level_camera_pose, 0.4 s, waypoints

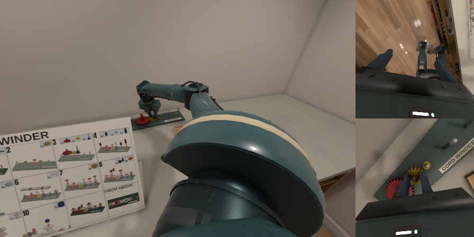R -149 449 691, 6 95 29, 97 1 -24, 27. L -374 154 -242, 0 100 0, 41 0 91, 110. Base. Head -66 34. Camera 493, 0 56 83, 100 0 0
R463612423506595529597501476027 L407539190500600500541500591110 B500500500 E500500

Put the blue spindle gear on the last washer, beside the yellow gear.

R463610423506595529597501476036
